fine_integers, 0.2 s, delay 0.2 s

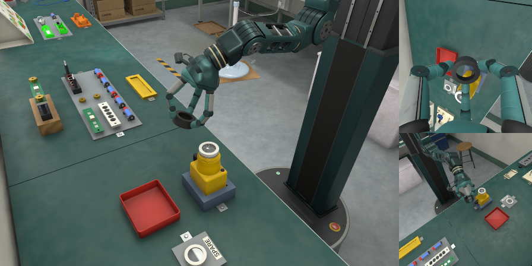R 576 29 182, 39 -2 -92, -89 25 -38, 51, tips 0 -34 152, 30 17 152, -28 16 152. Base. Camera 866 609 636, -39 -68 -62, -87 49 1
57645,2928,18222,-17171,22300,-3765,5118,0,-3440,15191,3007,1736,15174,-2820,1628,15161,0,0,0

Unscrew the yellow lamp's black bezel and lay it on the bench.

57929,-3196,17054,-14346,21985,-4923,3640,0,-2121,14791,1216,442,14388,-1254,748,14574,-4,0,1
